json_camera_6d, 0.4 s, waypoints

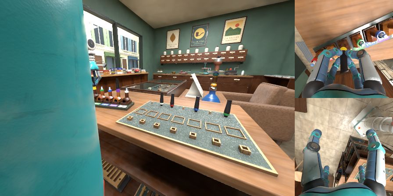R 382 -1 -218, 0 96 29, -53 -25 81, 126, tips 0 -73 123, 72 0 123, 0 72 123, -72 0 123. L -325 -87 592, 3 96 28, 99 -6 9, 15, tips 0 13 122, 14 0 122, 0 -14 123, -13 0 123. Base. Head 58 16. Camera 1065, 0 -96 -28
{"right": {"position": [0.382, -0.001, -0.218], "rotation": [-0.850, 0.147, -0.506, -0.527, -0.246, 0.814], "gripper": 0.126, "thumb": [0.000, -0.073, 0.123], "index": [0.072, 0.000, 0.123], "middle": [0.000, 0.072, 0.123], "ring": [-0.072, 0.000, 0.123]}, "left": {"position": [-0.325, -0.087, 0.592], "rotation": [-0.104, -0.278, 0.955, 0.994, -0.056, 0.092], "gripper": 0.015, "thumb": [0.000, 0.013, 0.122], "index": [0.014, 0.000, 0.122], "middle": [0.000, -0.014, 0.123], "ring": [-0.013, 0.000, 0.123]}, "base": [0.000, 0.000, 0.000], "head": [1.018, 0.287]}

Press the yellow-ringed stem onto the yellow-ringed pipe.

{"right": {"position": [0.382, -0.001, -0.218], "rotation": [-0.850, 0.146, -0.506, -0.527, -0.246, 0.814], "gripper": 0.126, "thumb": [0.000, -0.073, 0.123], "index": [0.072, 0.000, 0.123], "middle": [0.000, 0.072, 0.123], "ring": [-0.072, 0.000, 0.123]}, "left": {"position": [-0.325, -0.082, 0.594], "rotation": [-0.104, -0.277, 0.955, 0.994, -0.056, 0.092], "gripper": 0.000, "thumb": [0.000, 0.007, 0.119], "index": [0.006, 0.000, 0.119], "middle": [0.000, -0.005, 0.119], "ring": [-0.004, 0.000, 0.119]}, "base": [0.000, 0.000, 0.000], "head": [1.017, 0.288]}
